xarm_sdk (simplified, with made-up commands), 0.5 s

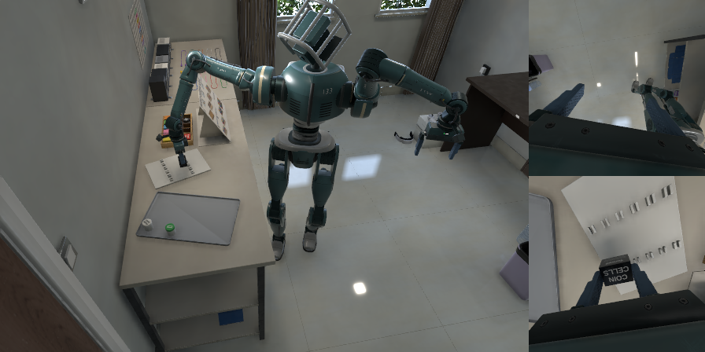R 174 -615 909, -1 0 -100, -88 -48 1, 50. L 314 475 1216, 0 0 -100, 0 -100 0, 110. Base. Camera 1365 42 1984, -72 -14 -68, -19 98 0
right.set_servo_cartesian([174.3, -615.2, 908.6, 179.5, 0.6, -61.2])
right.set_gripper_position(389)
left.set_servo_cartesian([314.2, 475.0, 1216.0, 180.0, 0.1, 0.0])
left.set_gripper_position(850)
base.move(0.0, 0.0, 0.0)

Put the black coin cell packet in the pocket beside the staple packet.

right.set_servo_cartesian([173.9, -615.4, 908.7, 179.6, 0.6, -61.2])
right.set_gripper_position(312)
left.set_servo_cartesian([313.2, 474.7, 1216.2, 180.0, 0.0, 0.0])
base.move(-128.3, -54.5, -4.5)
